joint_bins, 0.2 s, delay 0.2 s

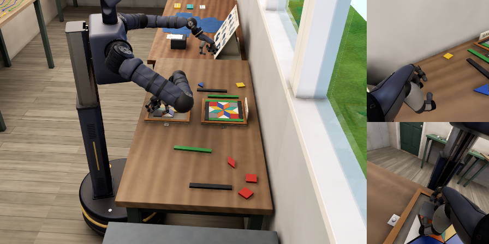R joints 59 33 -93 115 99 -95 -74, 235 -133 19, -10 -33 -94, -97 25 2, 29, tips 17 17 107, 16 78 108, 6 45 63, -10 43 56, -22 42 51. L joints 57 58 -59 83 89 -49 6, 620 302 113, -5 -33 -94, -97 26 -4, 19, tips 17 -23 106, 17 -70 108, 6 -44 74, -10 -40 66, -22 -39 59. Torso joints 732. Base. Camera 44 -1705 1095, 17 80 -58, 98 -20 0

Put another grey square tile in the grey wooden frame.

131 129 131 132 133 126 131 86 128 127 128 128 128 128 128 128 128 128 128 128 128 128 128 128 129 128 129 128 128 128 52 128 128 128 128 128 128 128 128 128 128 128 128 128 128 128 128 128 128 128
